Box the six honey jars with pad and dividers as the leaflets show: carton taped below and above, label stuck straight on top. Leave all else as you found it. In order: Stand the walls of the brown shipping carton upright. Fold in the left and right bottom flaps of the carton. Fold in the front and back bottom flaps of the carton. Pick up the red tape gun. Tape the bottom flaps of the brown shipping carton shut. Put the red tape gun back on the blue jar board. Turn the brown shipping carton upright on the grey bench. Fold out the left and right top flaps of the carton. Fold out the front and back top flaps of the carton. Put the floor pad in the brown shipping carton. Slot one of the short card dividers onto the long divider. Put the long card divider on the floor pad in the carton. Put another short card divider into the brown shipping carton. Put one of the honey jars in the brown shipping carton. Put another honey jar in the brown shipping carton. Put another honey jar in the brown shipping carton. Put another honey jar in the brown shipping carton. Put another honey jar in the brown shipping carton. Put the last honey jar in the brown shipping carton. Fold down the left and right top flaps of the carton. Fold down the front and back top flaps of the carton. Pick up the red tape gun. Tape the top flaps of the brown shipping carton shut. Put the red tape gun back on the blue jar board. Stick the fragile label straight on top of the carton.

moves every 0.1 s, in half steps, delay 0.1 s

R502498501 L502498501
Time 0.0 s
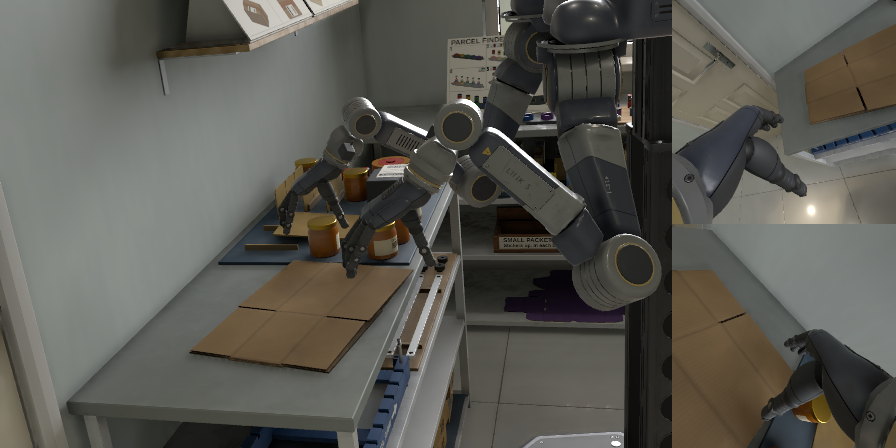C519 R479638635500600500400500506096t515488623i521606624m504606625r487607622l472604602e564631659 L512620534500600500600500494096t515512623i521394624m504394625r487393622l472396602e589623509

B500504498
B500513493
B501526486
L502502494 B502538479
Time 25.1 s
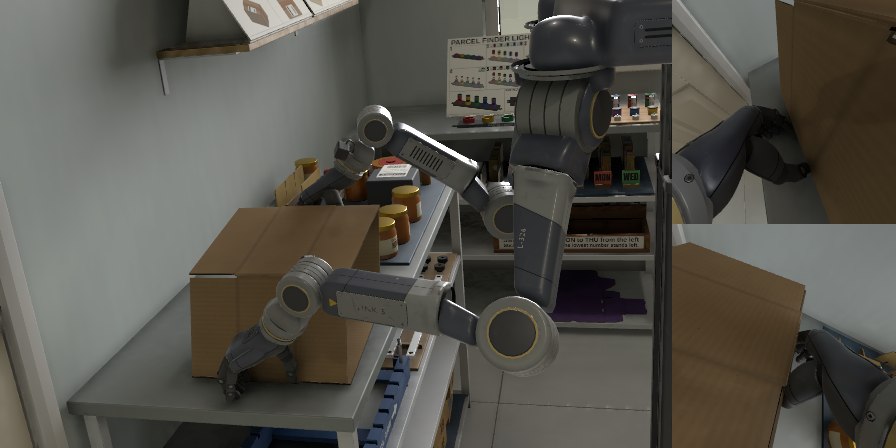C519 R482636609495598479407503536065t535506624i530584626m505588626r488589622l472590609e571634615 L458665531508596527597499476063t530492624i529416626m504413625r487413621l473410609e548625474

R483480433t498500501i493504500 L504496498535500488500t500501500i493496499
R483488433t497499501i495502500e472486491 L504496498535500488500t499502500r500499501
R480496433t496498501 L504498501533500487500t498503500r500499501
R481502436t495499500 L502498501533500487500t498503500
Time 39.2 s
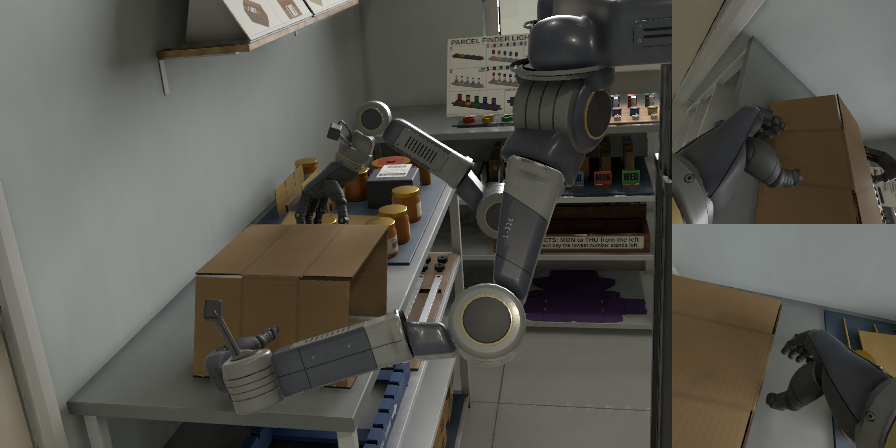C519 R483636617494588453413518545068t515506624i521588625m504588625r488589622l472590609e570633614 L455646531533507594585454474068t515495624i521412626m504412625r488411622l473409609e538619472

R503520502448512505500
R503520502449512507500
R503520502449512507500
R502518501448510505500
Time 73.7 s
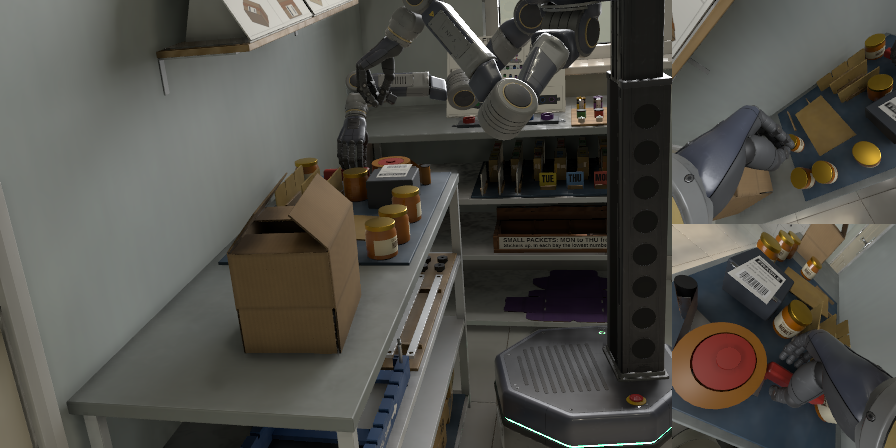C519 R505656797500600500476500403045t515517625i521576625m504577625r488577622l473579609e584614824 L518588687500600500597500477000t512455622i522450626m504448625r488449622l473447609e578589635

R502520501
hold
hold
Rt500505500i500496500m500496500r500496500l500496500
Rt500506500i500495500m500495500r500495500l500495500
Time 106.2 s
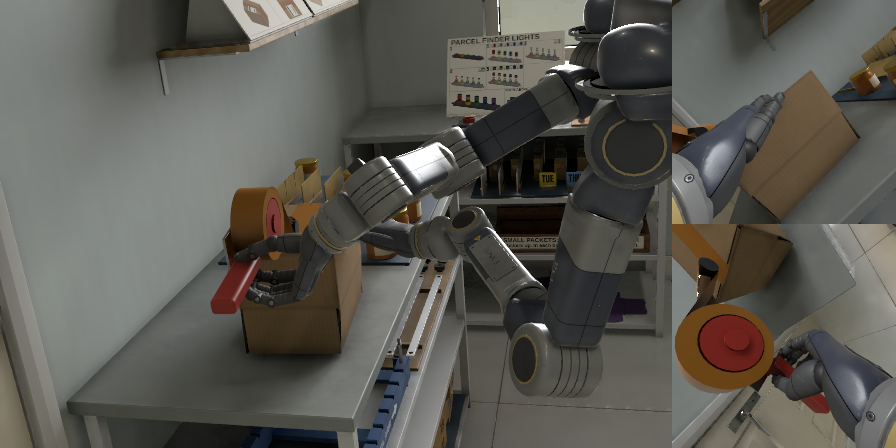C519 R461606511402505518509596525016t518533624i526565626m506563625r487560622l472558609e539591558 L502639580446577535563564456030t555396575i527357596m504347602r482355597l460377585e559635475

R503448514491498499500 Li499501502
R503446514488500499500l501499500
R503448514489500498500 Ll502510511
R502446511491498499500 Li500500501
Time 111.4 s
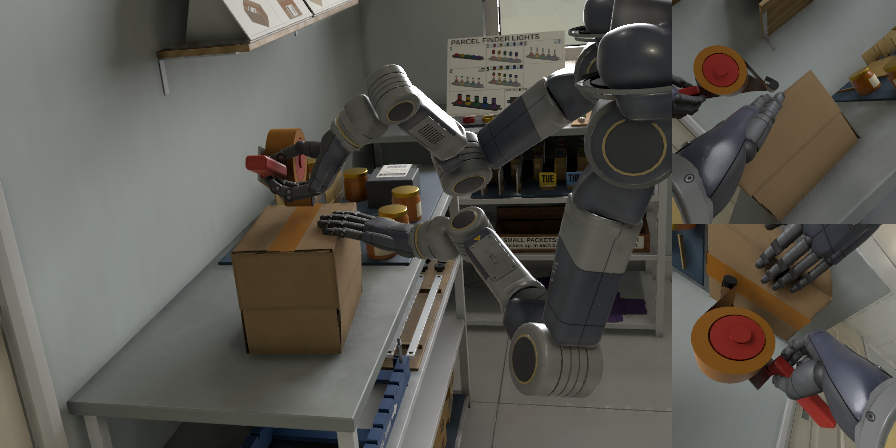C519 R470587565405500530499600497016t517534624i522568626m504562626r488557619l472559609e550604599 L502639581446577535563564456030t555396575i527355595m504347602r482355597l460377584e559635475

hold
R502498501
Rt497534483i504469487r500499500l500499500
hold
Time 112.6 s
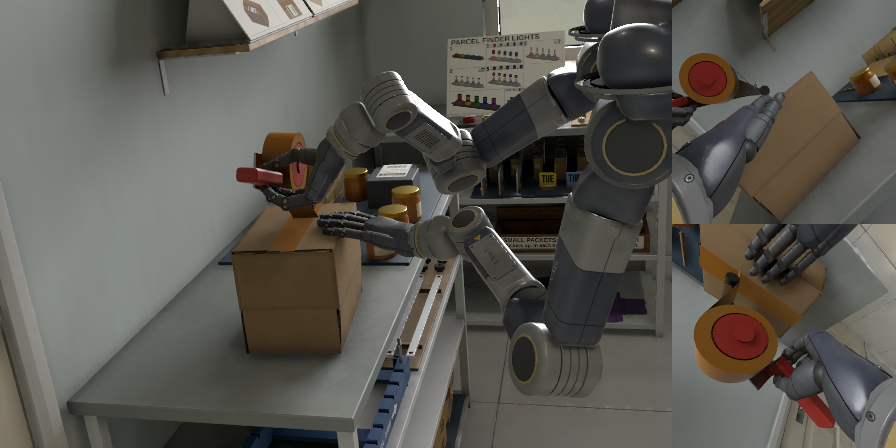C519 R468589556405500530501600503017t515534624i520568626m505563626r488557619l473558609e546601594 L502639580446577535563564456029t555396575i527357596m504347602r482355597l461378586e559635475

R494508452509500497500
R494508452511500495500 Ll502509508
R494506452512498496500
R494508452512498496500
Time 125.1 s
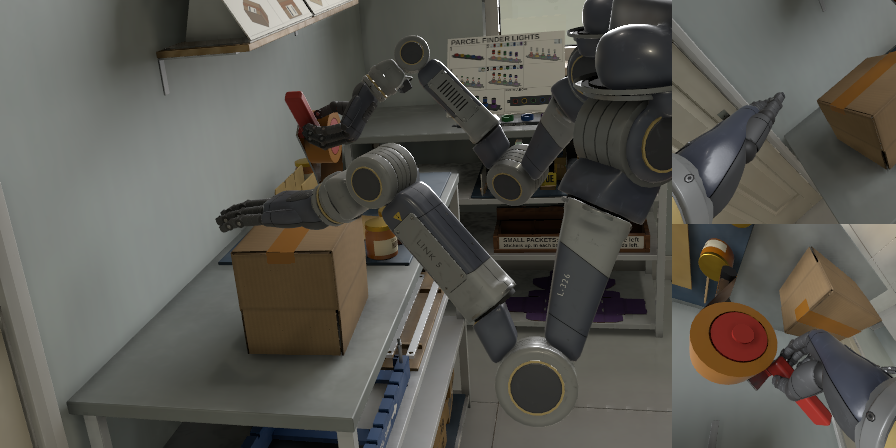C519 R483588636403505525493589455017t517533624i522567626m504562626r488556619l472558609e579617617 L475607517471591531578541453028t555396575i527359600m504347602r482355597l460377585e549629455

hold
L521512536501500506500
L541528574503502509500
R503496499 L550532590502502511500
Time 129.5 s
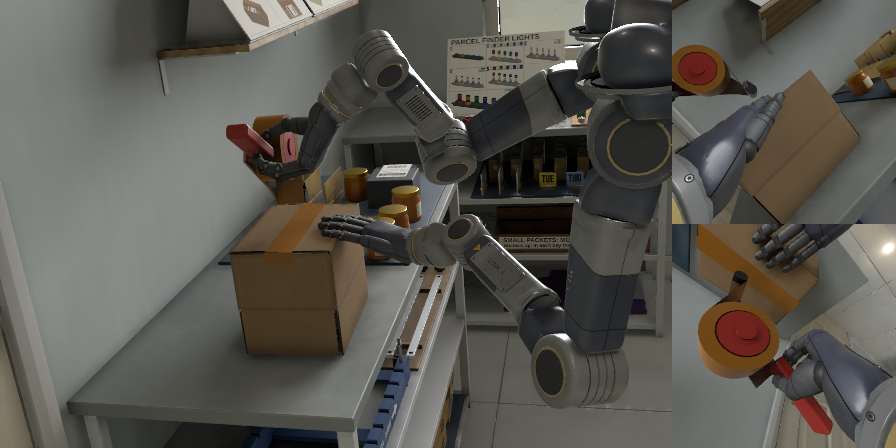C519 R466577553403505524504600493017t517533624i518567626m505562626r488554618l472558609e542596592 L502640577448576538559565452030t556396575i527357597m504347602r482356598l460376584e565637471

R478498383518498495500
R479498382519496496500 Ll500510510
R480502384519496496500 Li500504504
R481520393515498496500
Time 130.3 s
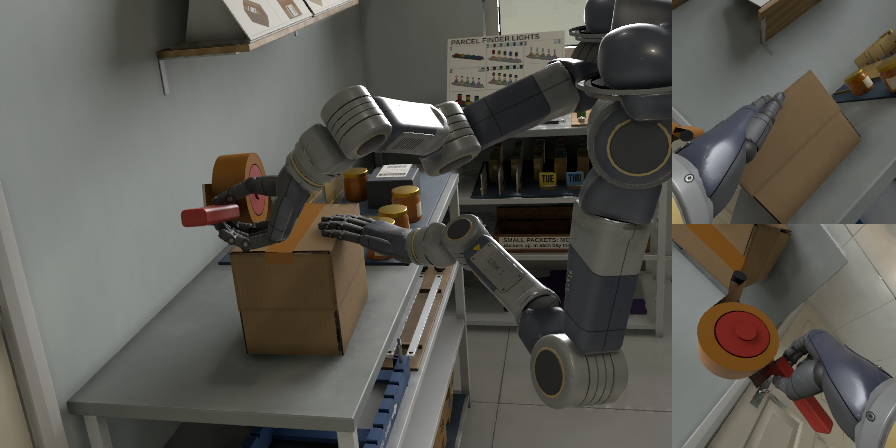C519 R457588507403505523509598516017t516533624i518567626m505562626r488554618l472558609e537580552 L502640577448576538559565452030t556396575i527357597m504347602r482356598l460377584e565637472

R499558497515498496500 Li500504505r500499500
R503554507515500496500 Ll500511511
R503552507515500496500
R501552506515500496500 Li500504504
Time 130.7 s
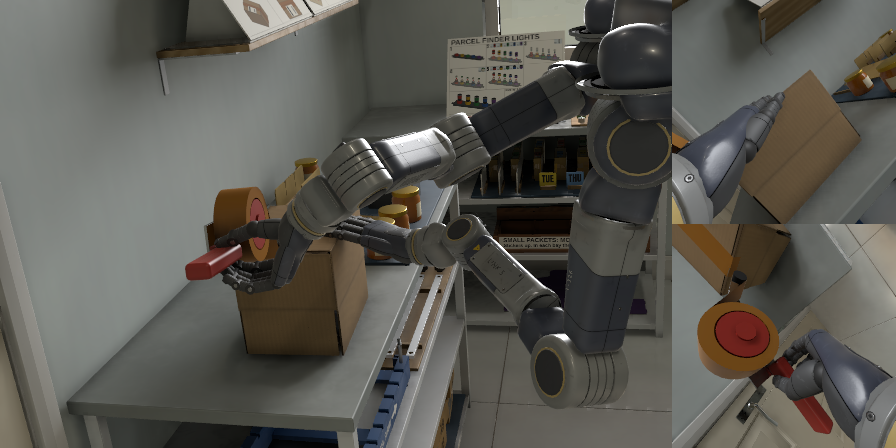C519 R457601505403505524511596525017t516533624i518567626m505562626r488554618l472558609e540583547 L502640577448576538559565452030t555396575i527356597m504347602r482355597l460377584e565637471

R499552504514498497500 Li500503503
R502554504515498496500 Li500503504l500512511
R502552504515500496500 Li500504504
R502550504517500497500 Li500504504
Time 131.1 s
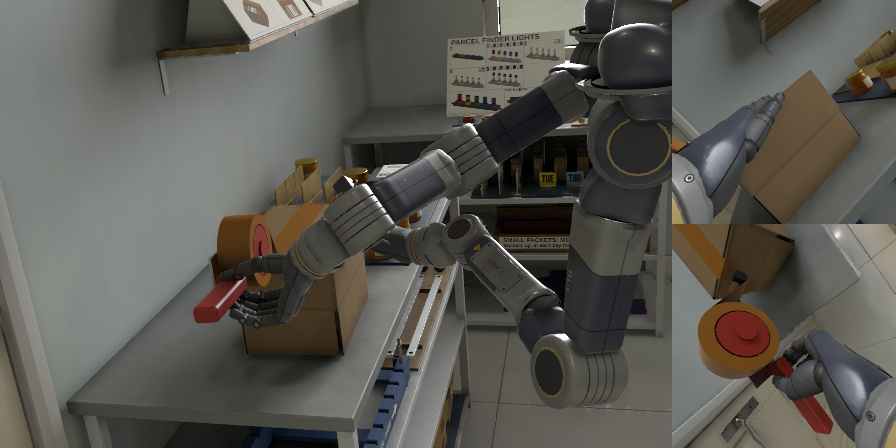C519 R456613506403505524513593535017t516533624i518567626m505562626r488554618l472558609e542587545 L502640577448576538559565452030t555396575i527356597m504347602r482355597l460377585e565637471

R502550504516500499500 Li500505505
R502552504514500497500 Li500504504l500512511
R503548502513500495500
R503528502509500497500
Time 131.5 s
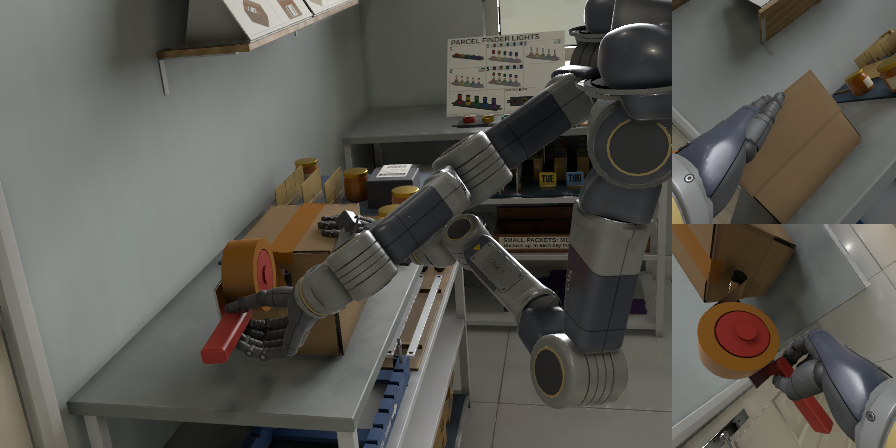C519 R456625506403505524515588544017t516533624i518567626m505562626r488554618l472558609e546589539 L502640577448576538559565452029t555396575i527357597m504347602r482355597l460377585e565637472

Li499503504
hold
hold
Li500503503
hold
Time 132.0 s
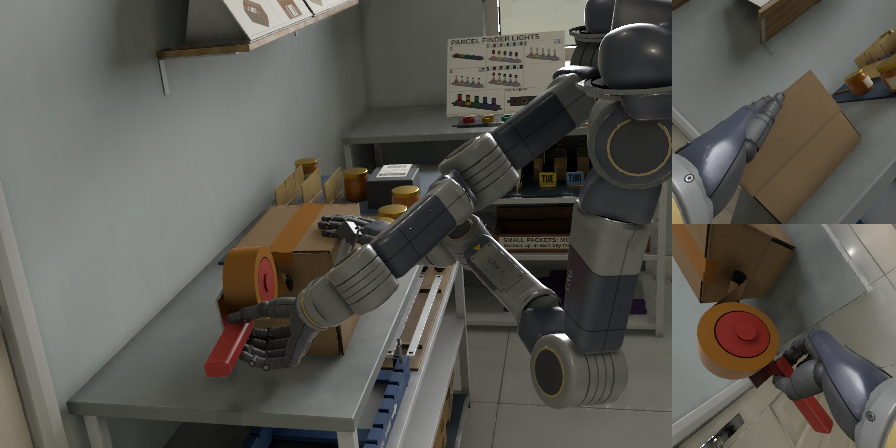C519 R457627506403505524516587546017t516533624i518567626m505562626r488554618l472558609e547589536 L502640577448576538559565452030t555396575i527357597m504347602r482355597l460377585e565637472

hold
Li499503503l500512512
hold
R501498506
R503498507
Ll500513512
R501498503 Li500503503
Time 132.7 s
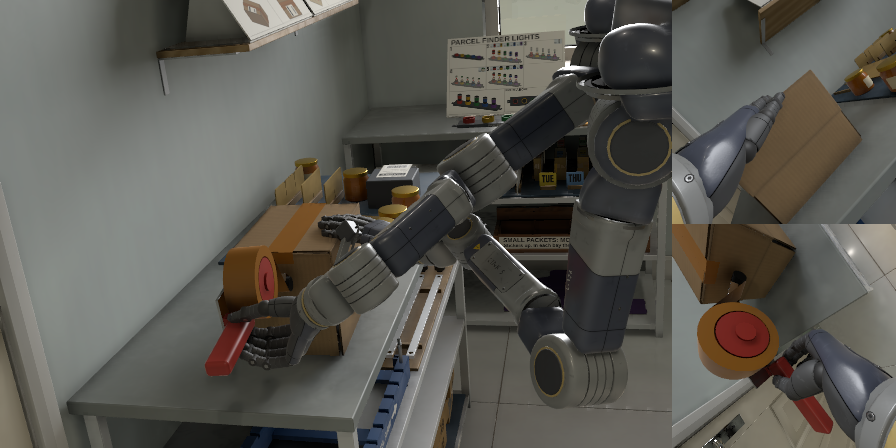C519 R457627507403505525516587546017t516533624i518567626m505562626r488554618l472558609e547590537 L502639577447576538559565451029t555396575i527357597m504347602r482355597l460377585e565637472

Ll500513511
R502498501503500499500
R504502505512502503500 Li500503504l500512510
R507506512522504507500
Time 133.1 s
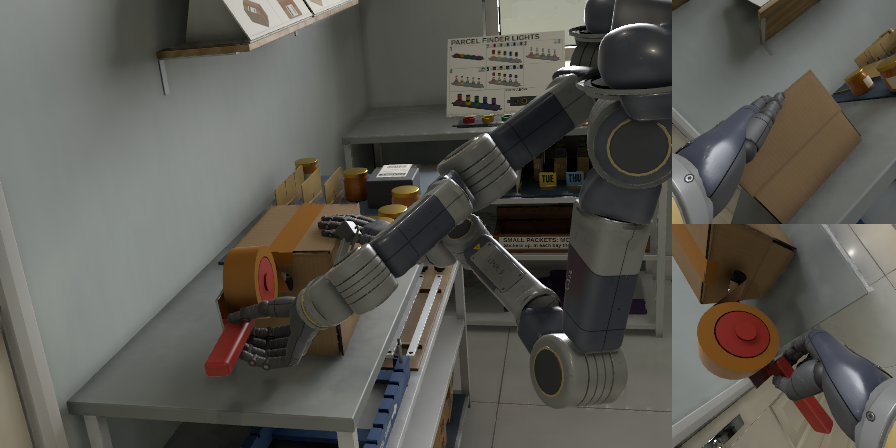C519 R457627507403504525516587548017t516533624i518567626m505562626r488554618l472558609e547590537 L502640577447576538559565452029t555396575i527357597m504347602r482355597l460377585e565637472

R507504515518504505500 Li500503504
R505500513508502503500 Ll501512511
R503498514 Li499503503l500513512
R504498515 Ll500513512
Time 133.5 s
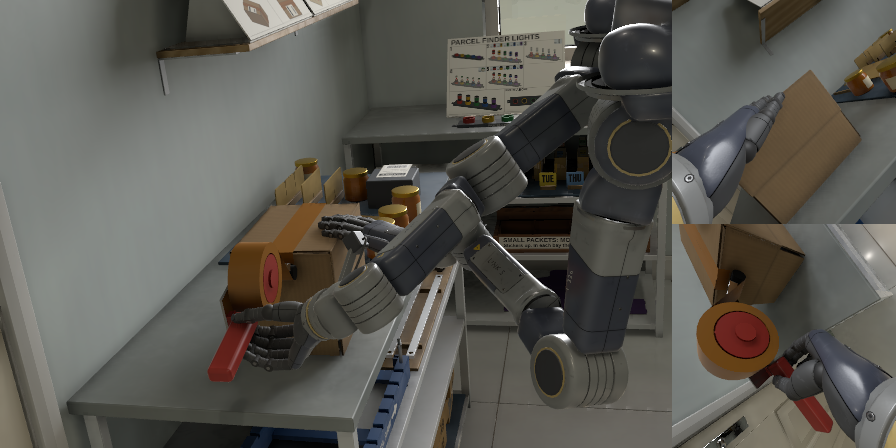C519 R457628509404498527514582555017t516533624i518567626m505562626r488554618l472558609e550590533 L502640577448576538559565452030t555396575i527356597m504347602r482355597l460377585e565637472

R505498513i502470488m500492497r501495497
R504498515
R503498517
Rt496537482i499474490m500493497r501494497
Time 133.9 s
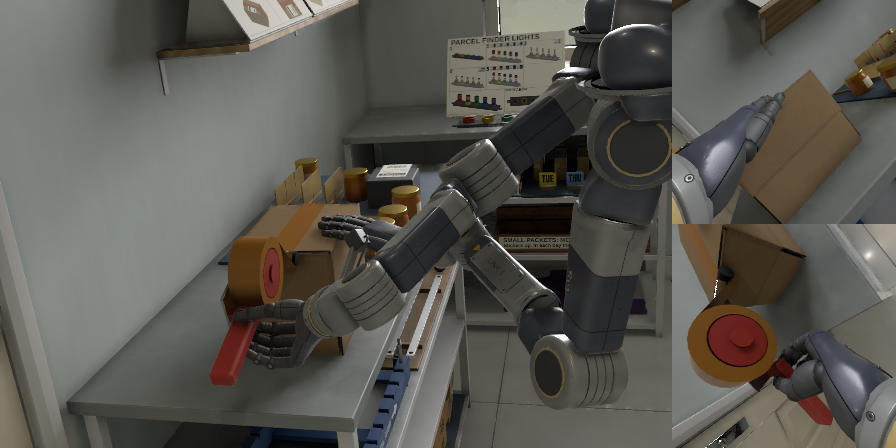C519 R458628511404498527514582555017t513531624i522564626m505562626r488557618l472558609e548592537 L502640577448576538559565451030t555396575i527357597m504347602r482355597l460377585e565637472

Ri498478491r501493496 Li500503503
hold
hold
Rt499537483r500493497
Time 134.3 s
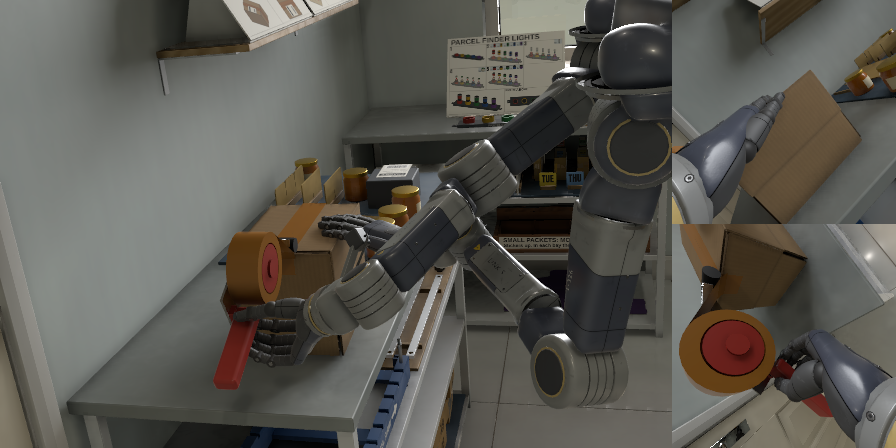C519 R458628512404498527514582555017t512531624i522564626m505562626r488559618l472558609e547593539 L502640577448576538559565452029t555396575i527357597m504347602r482355597l460377585e565637472

hold
Rt500537483 Ll501513512
R502496501
R497476493492500502500
R495452482478498504500t501537483i498477491 Li500503504
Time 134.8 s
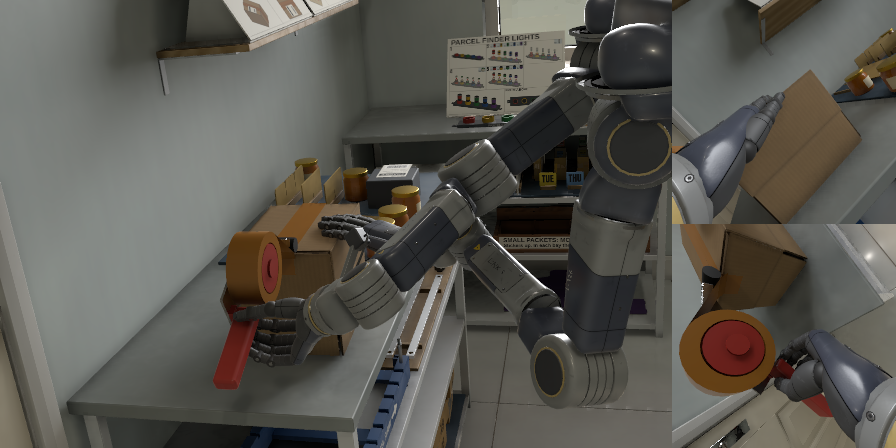C519 R458628511404498527514583554017t512531624i522564626m505562626r488559618l472558609e547593538 L502640577448576538559565452030t555396575i527357597m504347602r482355597l460377585e565637472

R494440477471496507500
R494438477469496506500
R496426481468498507500t502536483
R496410488467498509500 Li500502503l500513512
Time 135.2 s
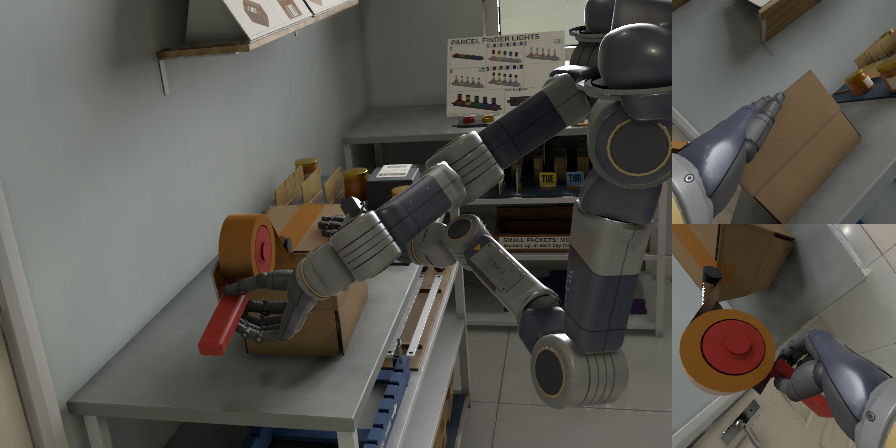C519 R457615506403500525509594534017t513532624i523564626m505562626r488558618l472558609e543590544 L502640577448576538559565452030t555396575i527357597m504347602r482355597l460377585e565637472

R498398496464498507500
R501388506461500507500 Li499504504
R506392526464500510500 Li499506506
R511404548470500509500e480490561 Li499505504
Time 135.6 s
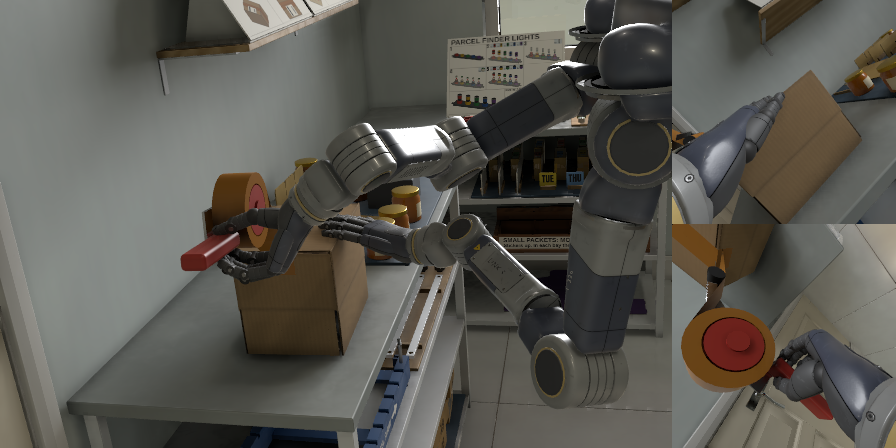C519 R456592506403501524502600505017t514532624i523565626m505562626r488558618l472558609e539585551 L502639577448576538559565452030t555396575i527357597m504347602r482355597l460377585e565637471

R515418571474500506500e484498574 Li499502502
R518424587477500506500
R519428593479502505500t501536483i497475490
R519430593479502505500
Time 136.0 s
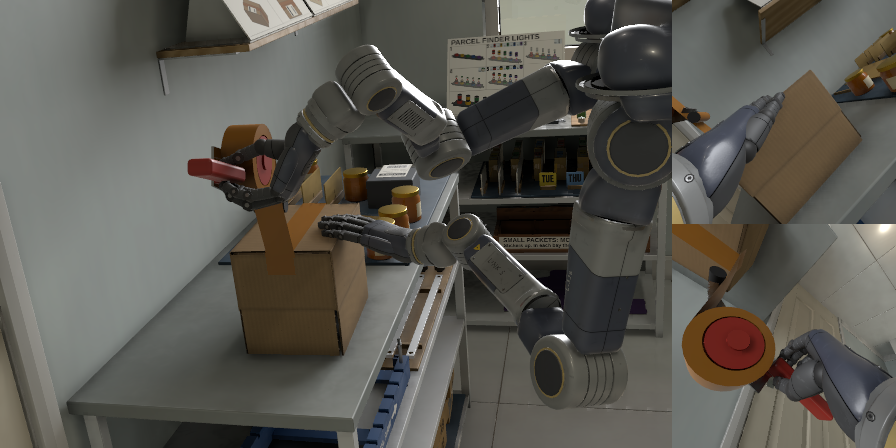C519 R460574522403501524497599484017t515532624i523565626m505562626r488557618l472558609e536585566 L502640577447576538559565452030t555396575i526357597m504347602r482355597l460377585e565637472

R519430593478500504500 Li500502502
R521432594478500504500 L501522498
R520456601482500505500 L501510498
R522488610486500503500 L502492497
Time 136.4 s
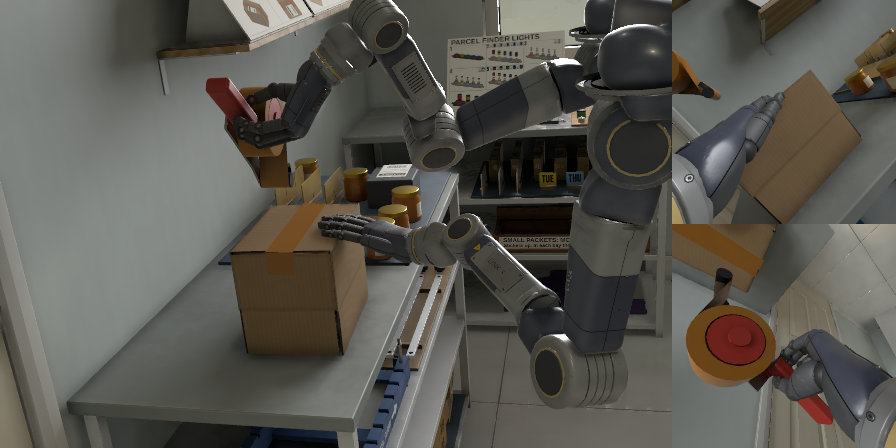C519 R465559542403501523493594466017t516532624i522566626m505562625r488556617l472558609e536586581 L502639577448576538559565452029t555396575i527357597m504347602r482355597l460377585e565637472

R523506615489502502500 L505478479i500502502
R526506615488502504500i498473489 L507468454i500499499l500511509
R528504611488500504500 L502462429501498491500l499508506
R529502610488500504500 L493456418i500498498l500503502
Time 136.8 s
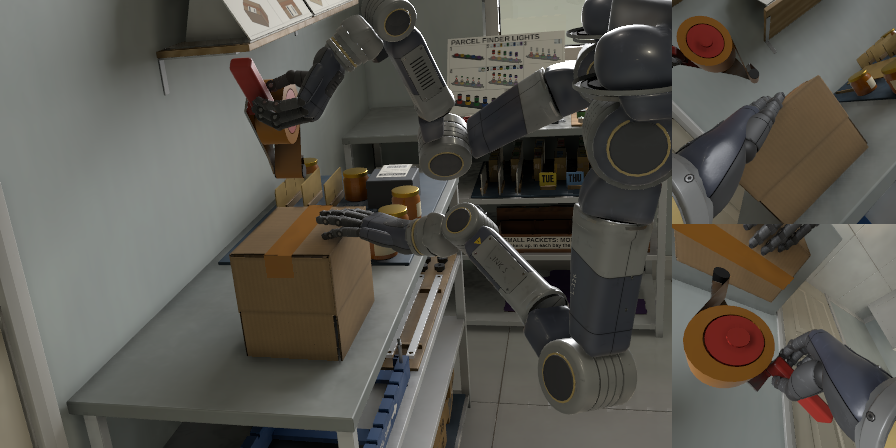C519 R470560568403502523491589456016t517532624i526565626m505561625r488557617l472558609e543594597 L502634571451579537562562452029t556396575i526358598m504347602r482355597l461389597e568638470

R528504611488502504500i492476490r501493497 L478456415500500493500l501492493
R525506612489502502500e545534540 L465458413498500489500l500489491
R524512611490500500500e545534530 L455460413496500488500l500491492
R524520606492500502500t497534484i500470488e548534528 L449460415496500488500l499494494
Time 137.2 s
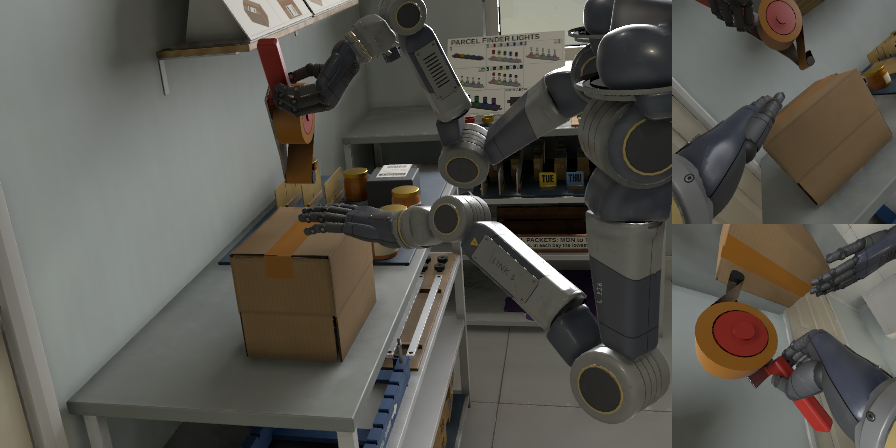C519 R476562593403502523489584447016t519534624i518568626m504561625r489553616l472558609e553602608 L496625552456582537566557452030t556396575i526357597m504347602r482355597l461382590e577639467

R524536599494502501500t494532484i502468486 L449460415499500487500e444492479
R523550593497502501500 L449460415499500487500
R521562587t494535483i495472488 L449460415497500486500l500499499
R520570584 L448460416497500486500
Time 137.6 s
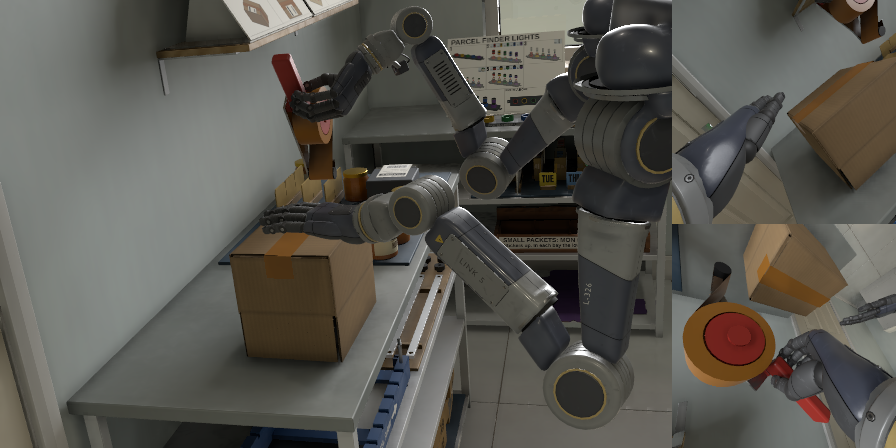C519 R481571616403502524488581442016t518532624i525565626m505561625r489556617l472558609e565611613 L484616533464586535571550451030t555396575i526357597m504347602r482355597l460378586e566637463

R520574584 L448462416496500488500
R521574582 L450462417498500489500
R516548555 L469472442498500492500
R508514517 L491488477
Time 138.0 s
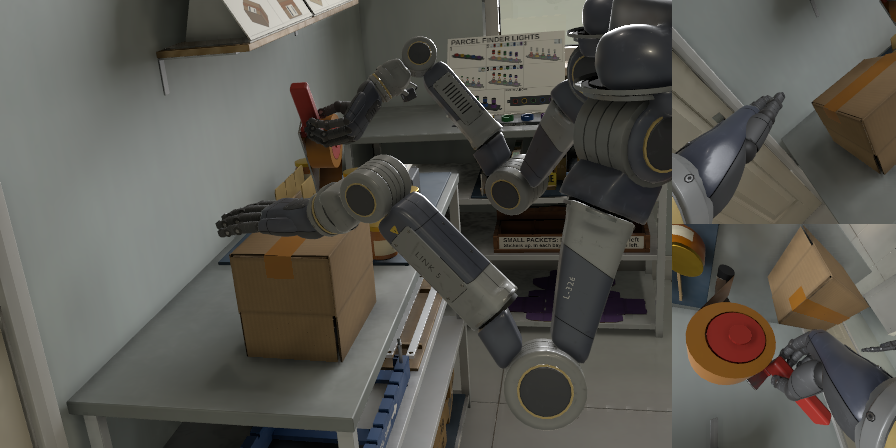C519 R485588634403502524488581442016t518532624i523566626m505561625r489555617l472558609e577620612 L473608515472590533575542450030t555396575i526357597m504347602r482355597l460377585e551631455

L501498496
hold
hold
hold
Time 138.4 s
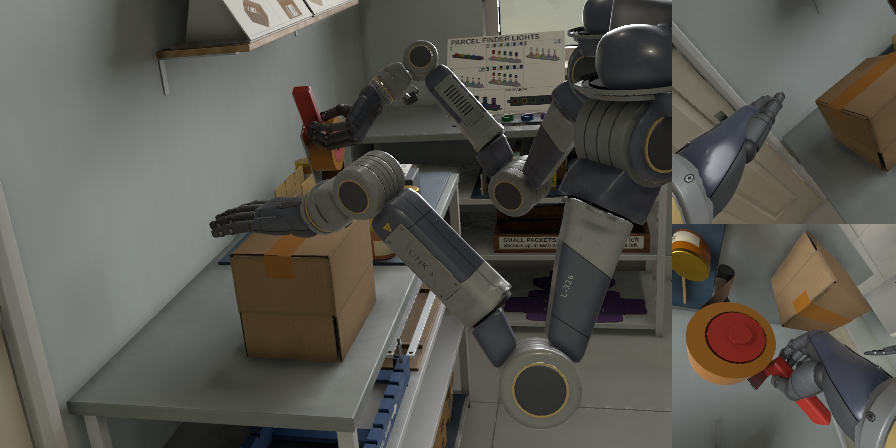C519 R485588635403502524488581443016t518532624i523566626m505561625r489555617l472558609e578621612 L473608514473590533576541449030t555396575i526357597m504347602r482355597l460377585e549629454

hold
R502496494 L501500498
hold
L502500497
hold
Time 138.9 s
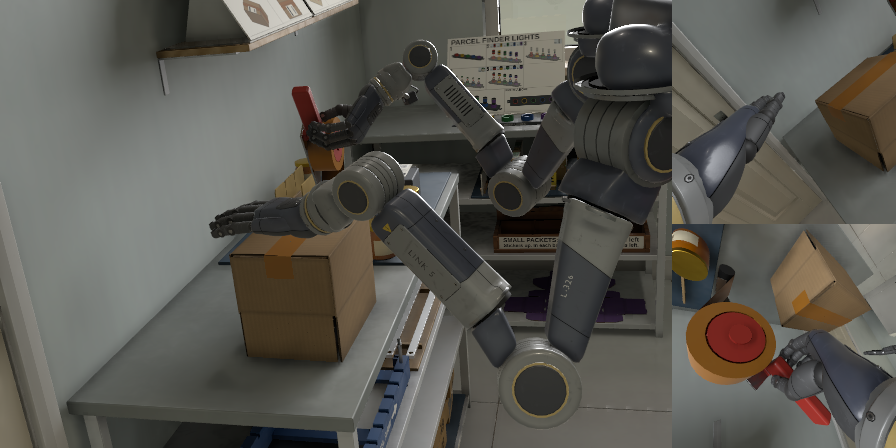C519 R485588634403502524488581443016t518532624i523566626m505561625r489555617l472558609e578621612 L473608515473590533576541449030t555396575i526357597m504347602r482355597l460377585e549629454

hold
hold
B500497500
B500492501
B500487502
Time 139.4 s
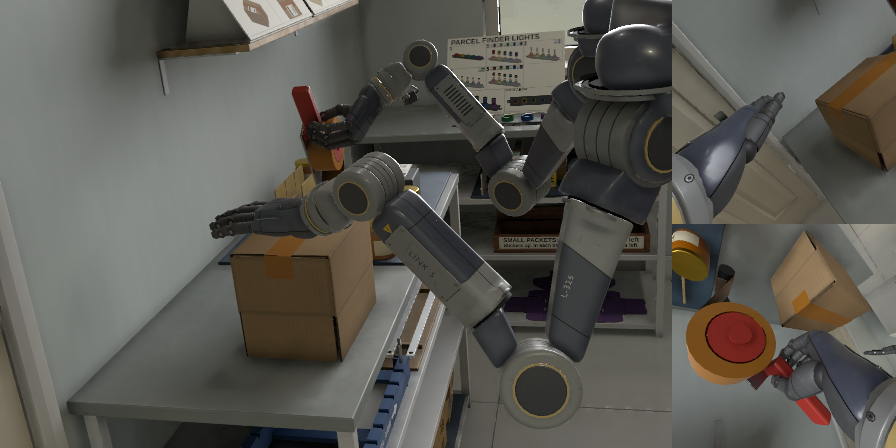C519 R485588635403502524488581443016t518532624i523566626m505561625r489555617l472558609e578621612 L473608515473590533576541449030t555396575i526357597m504347602r482355597l460377585e549629454

Rt494536483i497472488r500496498 B500482502
B500478502
B501473503
Ri505470488r500498500 B501468504
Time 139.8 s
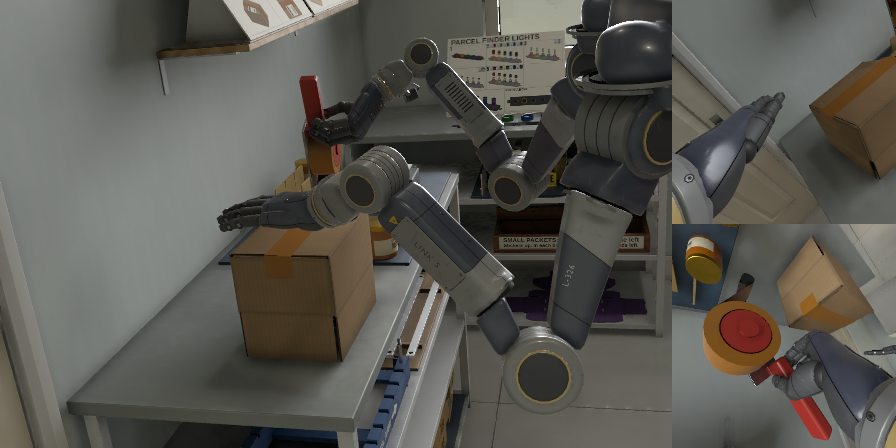C519 R486588642403502523488581443016t517533624i515567625m504562625r488553616l472558609e579621619 L475608522473590533576541450030t555396575i526357597m504347602r482355597l460377585e552629461

B501464504
B501460504
B501455505
B500451506
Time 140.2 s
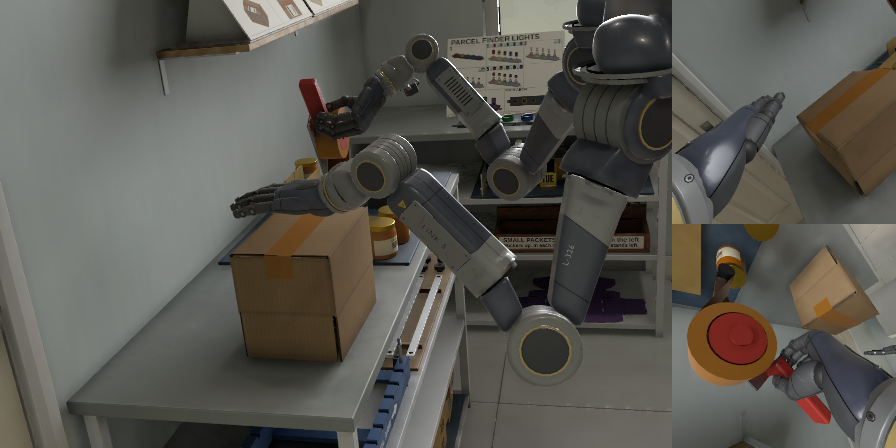C519 R488588657402502522489581443017t516533624i522566626m505562625r488556618l472558609e582621634 L478608537472590533577541451030t555396575i526357597m504347602r482355597l460377585e556629476

B501448506
B501445506
B501442506
Ri497472488r501494497 B501439507
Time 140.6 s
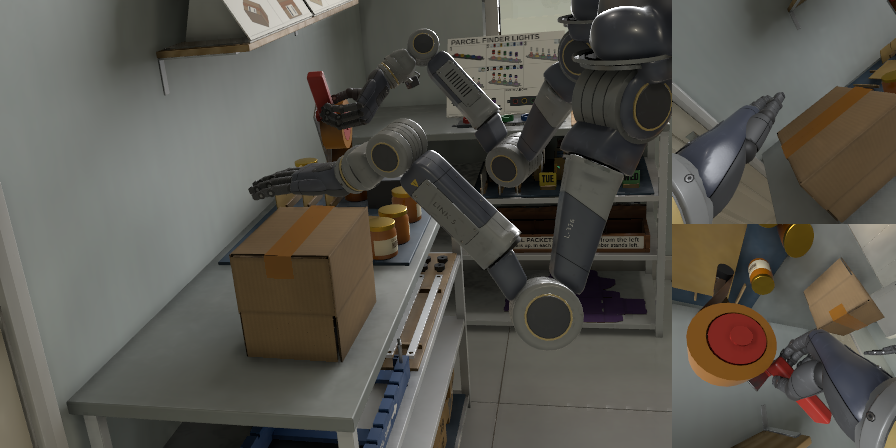C519 R491588678402502520490581442017t516532624i522566626m505562625r488556618l472558609e585621656 L483608557472590532578541452030t555396575i526357597m504347602r482355597l460377585e562629497

B501437507
B501435507
Rt496540481i489481492m500495498 B501433507
B502431508
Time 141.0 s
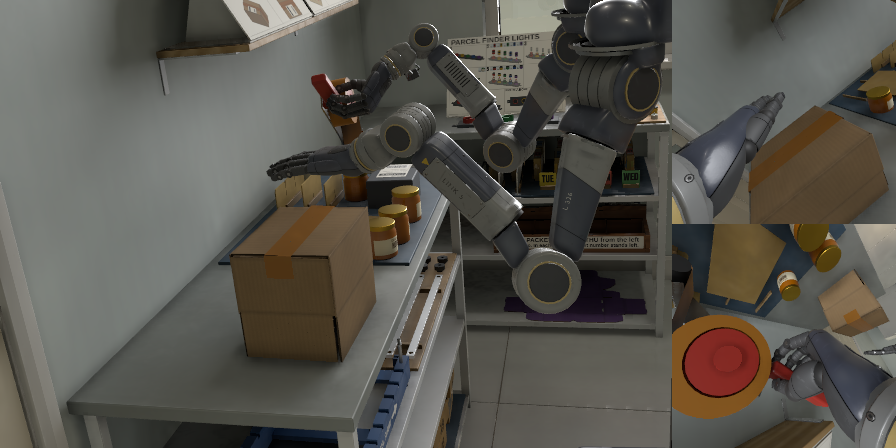C519 R494588703402502518491581442016t515528625i531559624m505560625r488558618l472559609e588621683 L489608583471590531579541454030t555396575i526357597m504347602r482355597l460377585e568629523

Rt499541480i491480491r501493497 B502430508
Rt498538482i495475489 B502429508
B501429508
R504496498 B501429508
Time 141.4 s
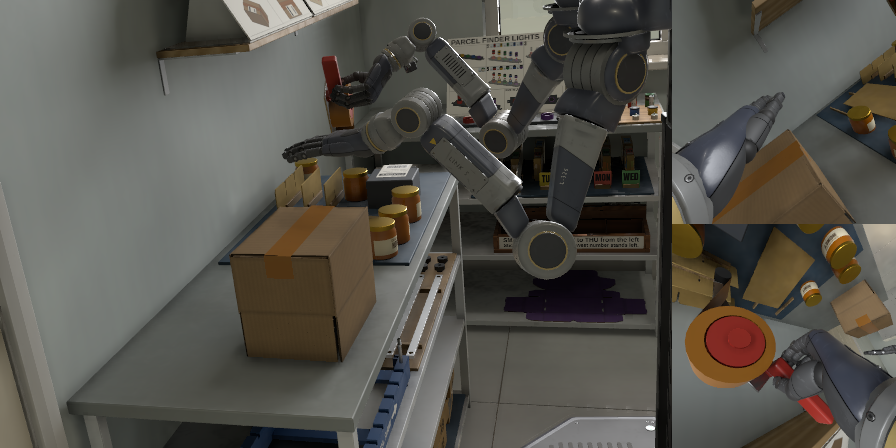C519 R496588731401502515493581442017t515532624i516565625m504562625r489556617l472558609e590621712 L494608610470590530580541456030t555396575i526357597m504347602r482355597l460377585e575629553

Rm501493497r500498499 B501430508
B502430508
B502431508
B501433507
